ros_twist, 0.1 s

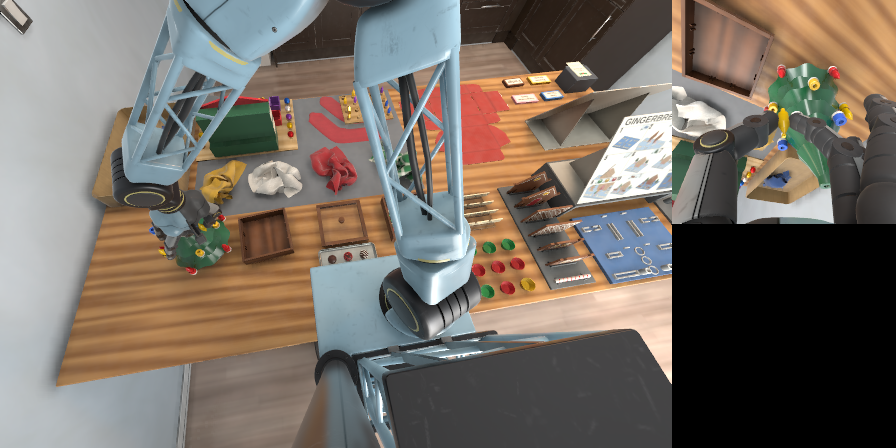R 344 521 1040, 15 14 -98, -48 88 5, 9, tips 0 -18 176, 30 100 175, 0 15 178, -30 94 176. Base. Camera 1 194 1655, 43 -7 -90, -15 -99 0

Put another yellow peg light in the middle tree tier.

twist: {linear: {x: -0.064, y: 0.153, z: -0.130}, angular: {x: 0.00, y: 0.00, z: 0.00}}
gripper: {position: 0.000}
thumb: {thumb_x: 0.000, thumb_y: 0.000, thumb_z: 0.000}
index: {index_x: 0.000, index_y: 0.000, index_z: 0.000}
middle: {middle_x: 0.000, middle_y: 0.000, middle_z: 0.000}
ring: {ring_x: 0.000, ring_y: 0.000, ring_z: 0.000}
cmd_vel: {linear: {x: 0.000, y: 0.000}, angular: {z: 0.00}}
